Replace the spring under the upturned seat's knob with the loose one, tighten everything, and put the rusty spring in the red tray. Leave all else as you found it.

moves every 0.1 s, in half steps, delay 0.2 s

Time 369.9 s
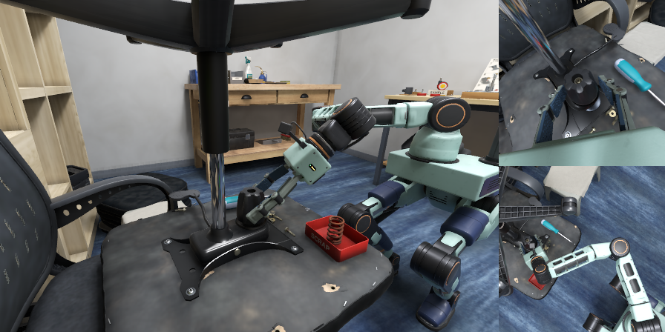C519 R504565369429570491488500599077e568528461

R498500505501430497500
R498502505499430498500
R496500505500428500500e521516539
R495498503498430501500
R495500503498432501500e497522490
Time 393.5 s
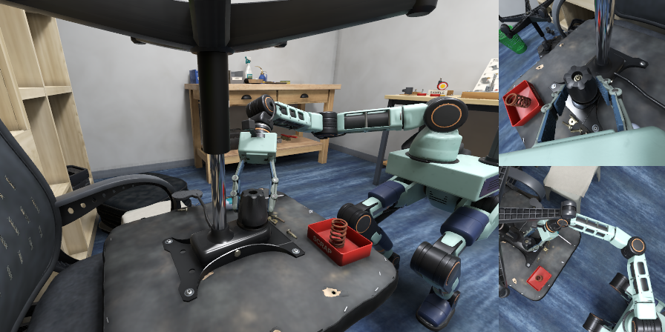C519 R503565369489569428401501516066e574536476

R493504504501566502500
R492504502501568502500e500472509
R492504502499568503500e490484485
R491504500499570503500e479490461
R490502498498568501500e471492441
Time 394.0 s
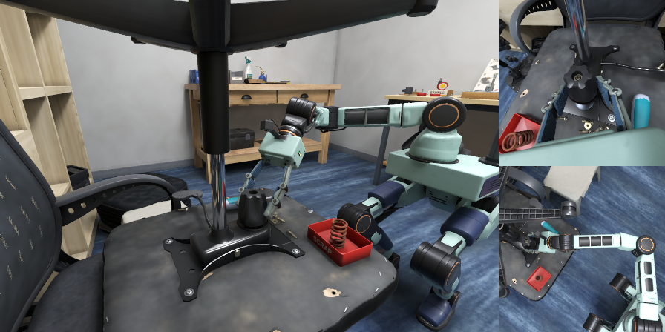C519 R505565369453569445424500565066e578531486

R490502498498568501500e466492423
R490500498498568501500e466490414
R489500497498564501500e469492408
R488500499499562503500
R488500499497556504500
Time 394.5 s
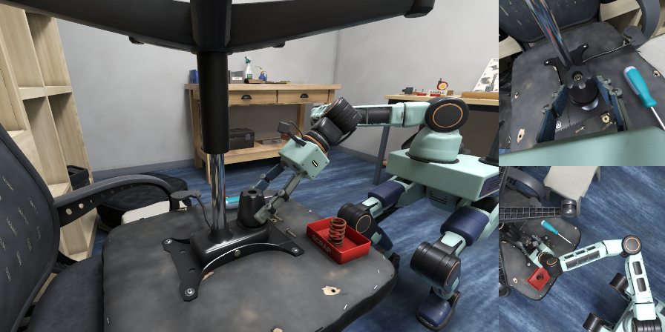C519 R505565368431569479471500596066e571528471

R487500500497550504500
R487498500499546503500
R488498502499530503500
R490498503499514503511
R490498503
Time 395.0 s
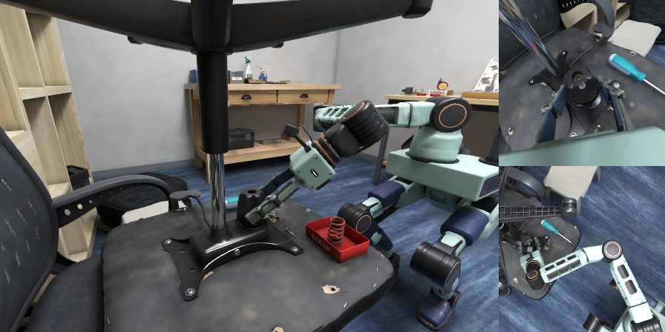C519 R505565367428569509511499599066e566526450

hold
hold
R500500500498500501500
R501500502499484498500
R499500503500466496500
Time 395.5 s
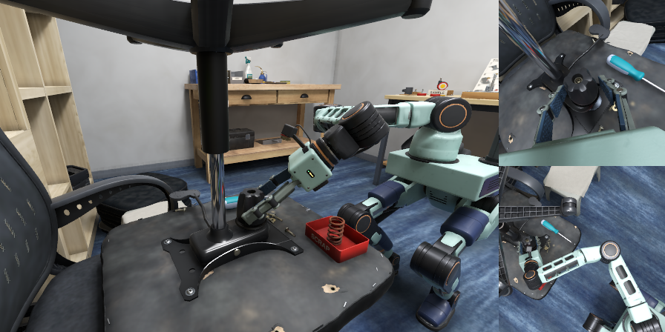C519 R504565368428568511515500599077e566526447

R499500503502454495500e512512578
R500500504502446495500
R500502504501440493500
R498500505501436493500
R497500504502432495500e528512574
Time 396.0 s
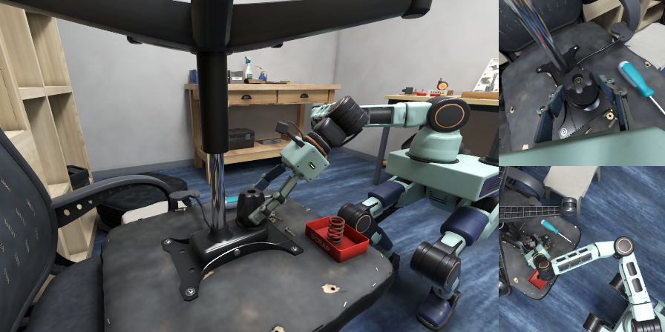C519 R504565368432571484476499597077e568528463

R497500504501430497500
R497502504500430500500e523516547
R497500504500430500500
R496500505498432501500e507530505
R495498503495434503500
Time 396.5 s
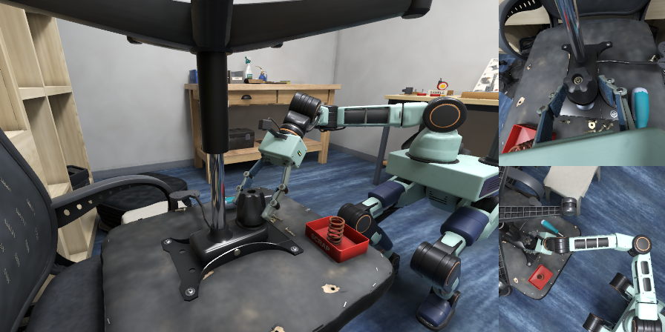C519 R503565369457573447422500563077e575530481

R497502499494438501500
R497502499494442501500
R496502500495450503500
R497500499496460502500
R500498500498476501500
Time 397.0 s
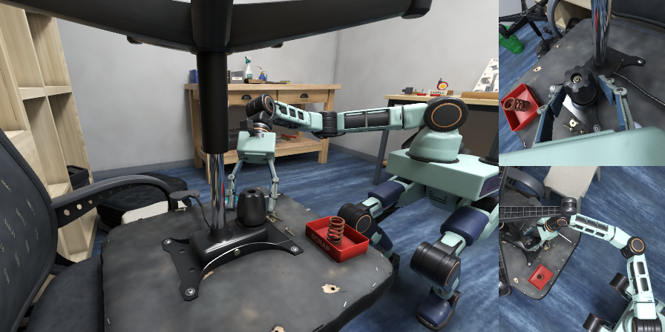C519 R502565370494569428400501509077e574536476

hold
hold
hold
R500502500500500500460
R500502500500500500460
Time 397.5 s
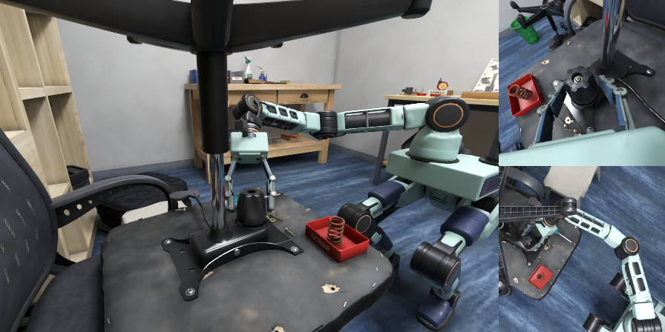C519 R502565370504568427400500494077e571535469

R500500500500500500460
R497500499500500500460
R497500499500500500490
R497500499500502500490
R499500498500504500490
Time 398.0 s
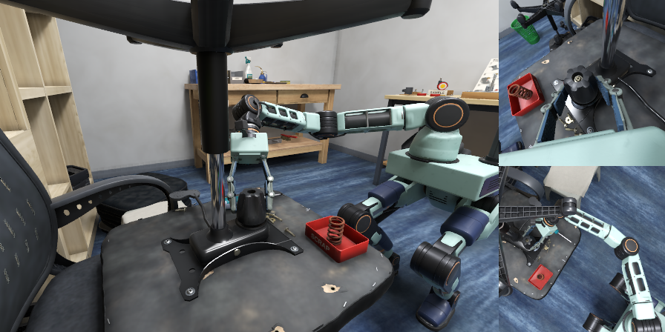C519 R502565370505568427400500494067e571535469

R499500498500516500500e509512522
R500500500500532500500
R500502500501544502500
R497502499499550503500
R494502501498558501500e524496553
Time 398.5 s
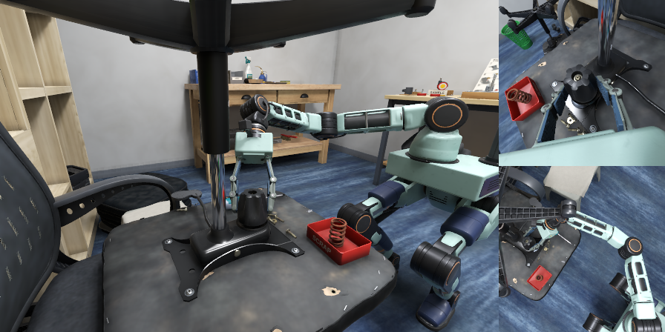C519 R503565370498569427400501504066e573537473

R490502503498566501500
R488502504498570501500e510476528
R488502504499570503500e502482508
R490502503499570503500e491484487
R491502500499570503500e480484466
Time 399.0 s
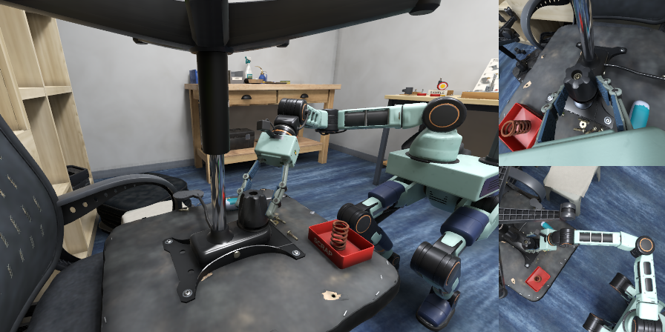C519 R505565369460569439416500555066e578534485

R490502498499570503500e470492439
R489500497498570501500
R489500497498568501500
R487500498499564503500
R487498500497560504500
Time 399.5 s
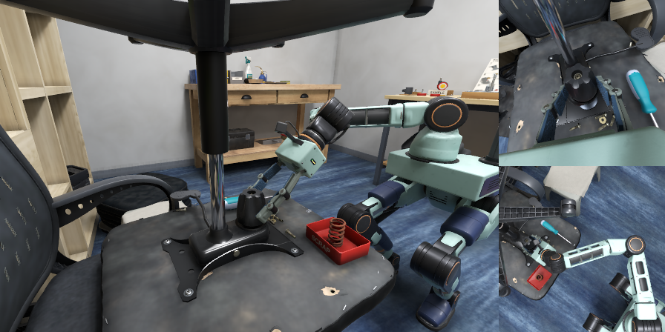C519 R505565368433569472461500592066e573531475

R487498500497558504500e480498407
R487498500499552503500
R487498500499546503500
R488498502499530503500
R490498503499514503511
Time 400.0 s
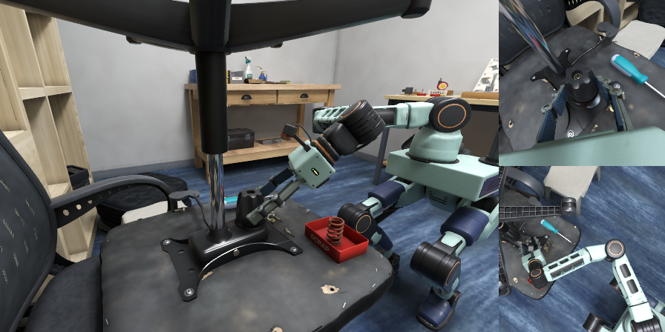C519 R505566367428569505506499600066e566528453

hold
hold
hold
R500500500498500501500
R501500502500484500500
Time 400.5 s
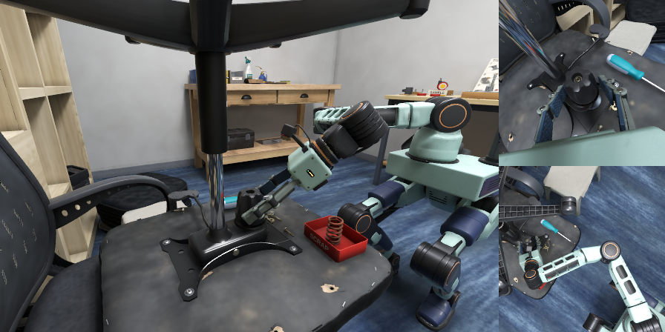C519 R504565368428568511514500599077e566528447

R500500504501468497500
R500500504500456496500
R499500503500446496500e518512590
R499502503502438495500
R500502504502436495500
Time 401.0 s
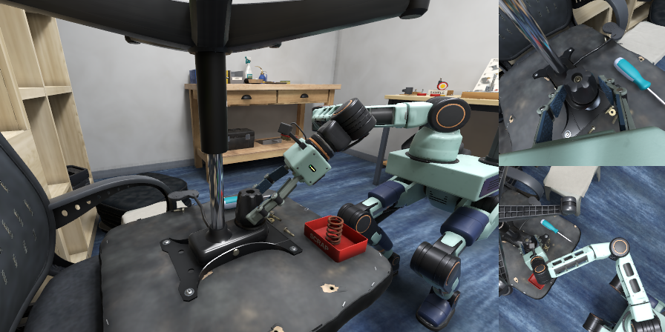C519 R504565368429570491488500599077e567528458

R498500505501432497500e531516581
R497500504501430497500
R497500504499430498500e523510549
R496498505498430501500e518520529
R494500506498432501500
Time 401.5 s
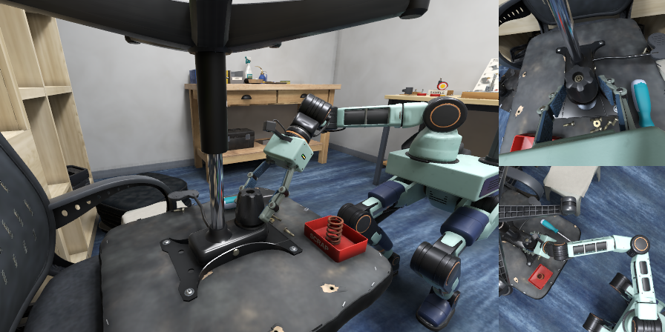C519 R503566369449572453431499573077e575531480

R495500503498432501500e494526480
R497500499496438502500
R497502499496442500500
R497500499496448502500
R499500498496458502500
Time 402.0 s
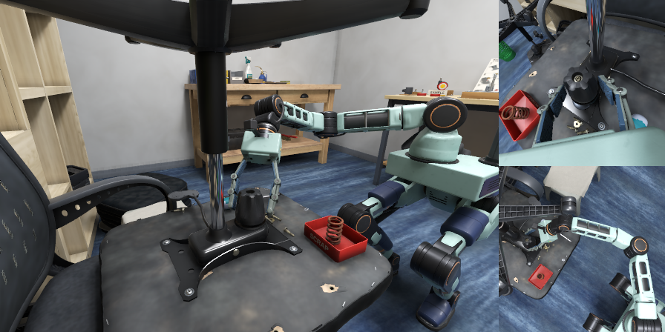C519 R502565370486570430402500520077e575536479

R499498498498476501500
hold
hold
hold
R498502501
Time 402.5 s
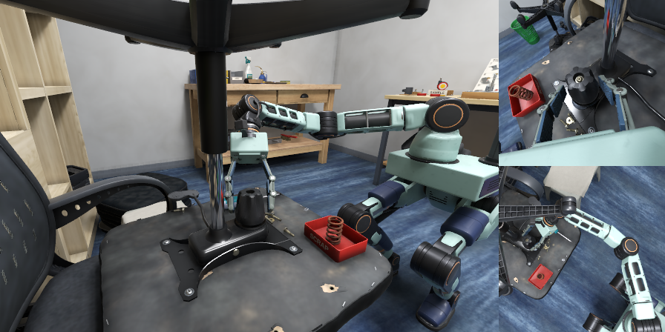C519 R502565370504568427400500494077e571535469

R496502500500500500460
R497500499500500500460
R499500498500500500460
R499500498500500500460
R499500498500500500490
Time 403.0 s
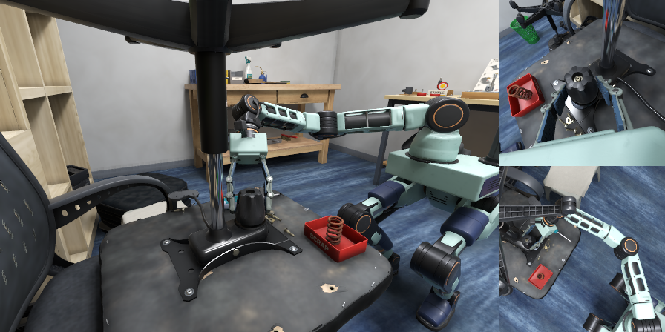C519 R501565370504568427400500494067e571535468

R499500498500500500490
R499500498500504500490
R500500500501524502500
R500500500501546502500e527518565
R500502500498556501500
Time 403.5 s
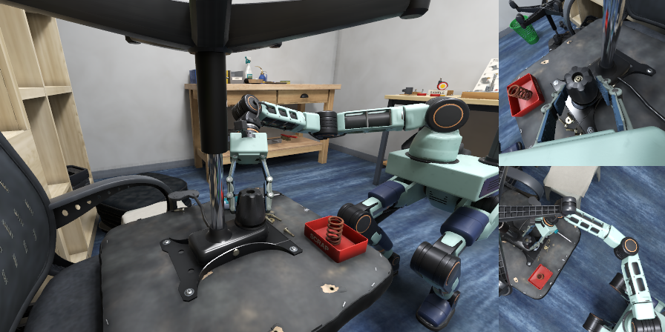C519 R502565370503569427400500497067e571535468

R496502502496562502500
R493502504498566501500
R490502507498566501500e514476535
R489502506498564501500e503474514
R489502506500562500500e494482492
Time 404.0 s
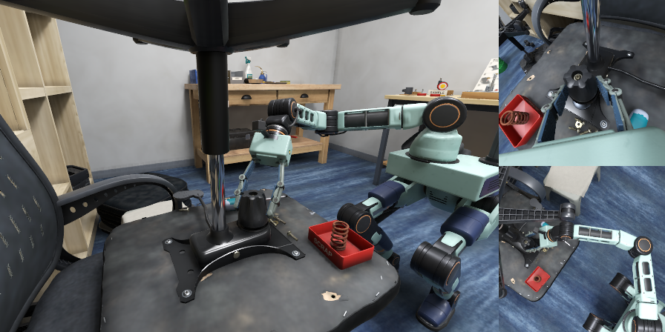C519 R504565369468569435410500543066e577535483

R490502503500564500500
R491502500498560501500
R489500501498544501490
R487500505498524501490
R487500509500514500490
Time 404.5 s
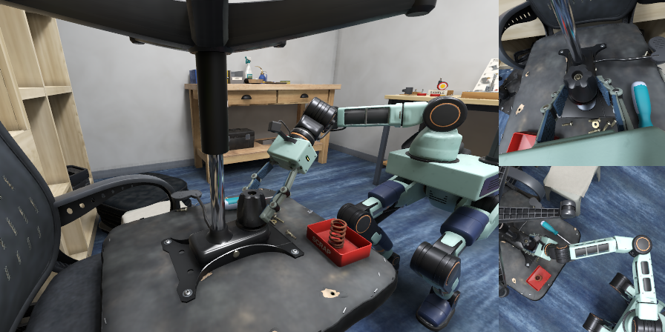C519 R505565368442568456439500579068e576531482

hold
hold
hold
hold
R500500500500500500500
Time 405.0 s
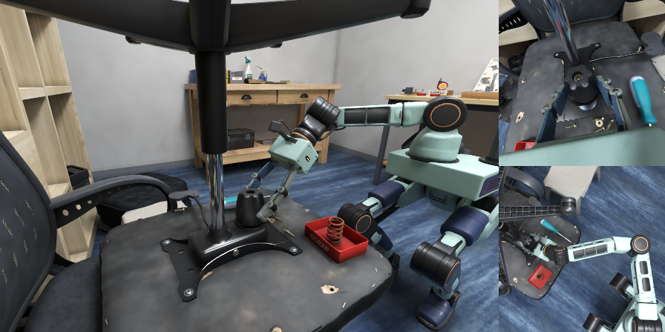C519 R504565369440569459443500582066e575530480

hold
hold
hold
R500500500500500500511
hold
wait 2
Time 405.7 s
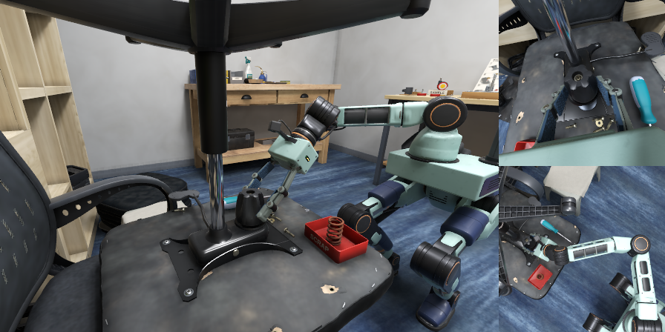C519 R504565369440569459443500582067e575530480

hold
hold
R508488507499504503500
R519474519499506503500
R527466538501504497500
R526468558505504493500e520474542
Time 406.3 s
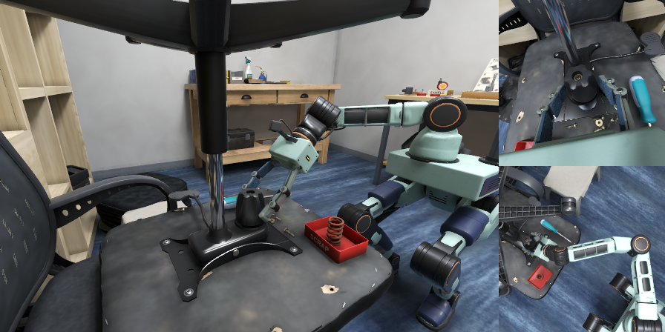C519 R505564370439568459444500583078e575529481

R508488575507506487500e521480541
R484514581509508484500e518492529
R469528582511508483500
R467532579511508483500
R472530567509508484500
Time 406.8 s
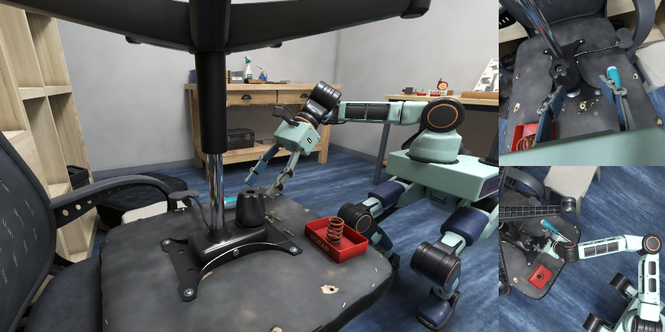C519 R508560386443575466449500586078e580525490

R475522556507506487500e504500507
R483516541504504491500e504504503
R487510527503504494500
R493504513504502498500
R499506503
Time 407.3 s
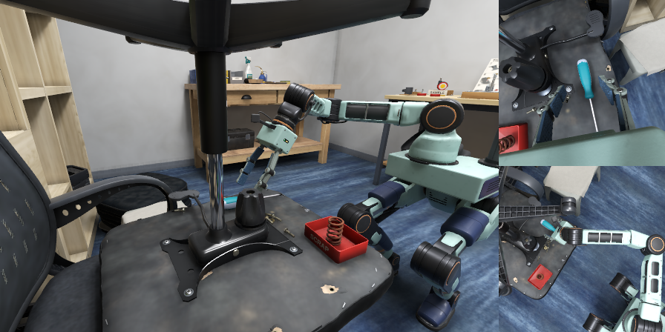C519 R501567403452584474454501589078e582524494

hold
R500500500
R500502500502500499468
R500506500505500493500
R499510498508502485500
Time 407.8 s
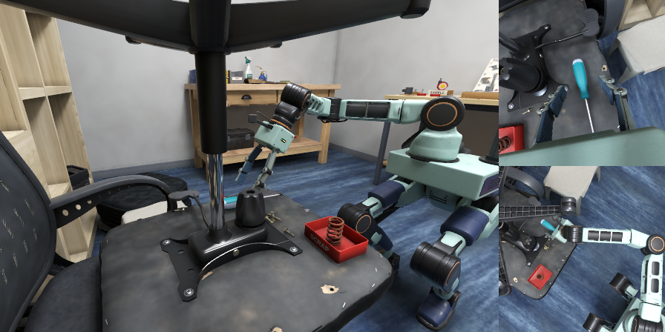C519 R500568405453585476454500589078e582523494

R498516496510502477500
R498520496514500470500
R498520496517500468500e466482432
R498520496518502470500e467486425
R498524496516502471500e473492428
